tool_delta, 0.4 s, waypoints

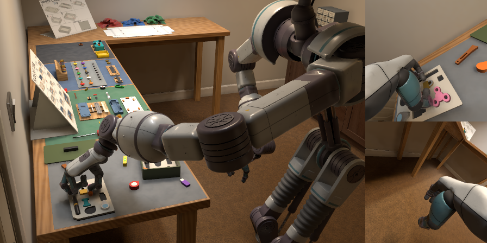R 305 1162 1683, 0 100 1, -71 -1 70, 60, tips 21 18 153, 30 98 155, 6 98 154. L -311 814 1066, 0 100 -2, 91 1 40, 16, tips 25 -33 133, 26 -82 135, 9 -56 79. Base. Camera 1676, 1 45 89, 100 -2 0

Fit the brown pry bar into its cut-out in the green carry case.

R500500500500500500501t501500500i500500500m500500500 L541497452500500493498t499498500i500501499m500501514 B500500500
